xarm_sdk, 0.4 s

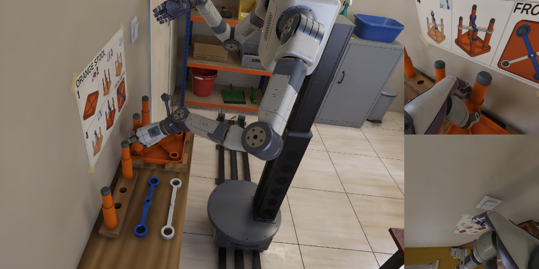R 505 -66 544, -3 99 14, 90 8 -43, 96, tips 15 -12 123, 21 106 124, 4 106 125, -13 107 122, -28 104 102. L 576 227 128, 51 -51 -69, -70 -71 1, 29, tips 15 -23 124, 24 -67 125, 6 -67 125, -10 -42 56, -22 -41 51. Base. Camera 347 1073 839, -2 -78 -62, -99 -5 10
right.set_servo_cartesian([504.7, -66.1, 544.4, -72.2, -63.1, -14.5])
right.set_gripper_position(850)
right.move_thumb(14.9, -12.0, 123.1)
right.move_index(21.1, 105.6, 124.2)
right.move_middle(3.9, 106.3, 125.3)
right.move_ring(-12.6, 106.7, 121.6)
right.move_little(-28.1, 104.4, 102.2)
left.set_servo_cartesian([576.3, 226.7, 128.2, 179.5, -46.4, -44.1])
left.set_gripper_position(258)
left.move_thumb(15.2, -22.8, 124.3)
left.move_index(24.1, -66.7, 125.2)
left.move_middle(5.7, -67.2, 125.0)
left.move_ring(-10.0, -42.2, 56.0)
left.move_little(-21.7, -41.4, 50.9)
base.move(0.0, 0.0, 0.0)

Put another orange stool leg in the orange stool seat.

right.set_servo_cartesian([505.7, -66.0, 544.0, -72.2, -63.1, -14.5])
left.set_servo_cartesian([576.2, 226.9, 126.1, 179.3, -46.1, -44.2])
left.set_gripper_position(252)
left.move_thumb(15.2, -21.2, 124.3)
left.move_index(24.1, -67.2, 125.2)
left.move_middle(5.7, -67.8, 125.0)
left.move_ring(-10.5, -41.7, 56.6)
left.move_little(-21.3, -41.4, 50.8)
